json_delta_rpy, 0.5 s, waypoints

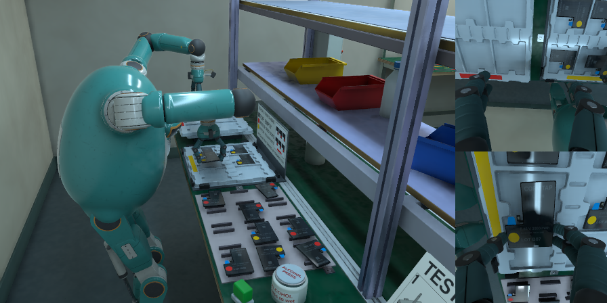R 318 45 53, 6 -3 -100, 100 5 5, 71, tips 0 -46 145, 12 42 147, -12 41 146. L 315 318 211, 0 1 -100, 0 -100 -1, 126, tips 0 75 145, 12 -74 147, -12 -74 147. Base. Camera 48 -1344 709, 22 89 -40, 97 -23 1

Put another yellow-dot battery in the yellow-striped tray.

{"right": {"position": {"x": -0.1, "y": 8.2, "z": -8.0}, "rotation": {"roll": -2.9, "pitch": -3.4, "yaw": -2.8}, "grip": 0.44, "thumb": {"thumb_x": 0.0, "thumb_y": 9.8, "thumb_z": -0.7}, "index": {"index_x": 0.0, "index_y": -7.4, "index_z": -0.8}, "middle": {"middle_x": 0.0, "middle_y": -7.4, "middle_z": -0.7}}, "left": {"position": {"x": -0.4, "y": -0.3, "z": 0.1}, "rotation": {"roll": -0.4, "pitch": 0.1, "yaw": 0.0}, "grip": 0.99, "thumb": {"thumb_x": 0.0, "thumb_y": -0.1, "thumb_z": 0.5}, "index": {"index_x": 0.0, "index_y": 0.3, "index_z": -0.1}, "middle": {"middle_x": 0.0, "middle_y": 0.8, "middle_z": 0.0}}, "base": {"forward": 0.0, "left": 0.1, "turn_left": 0.0}}
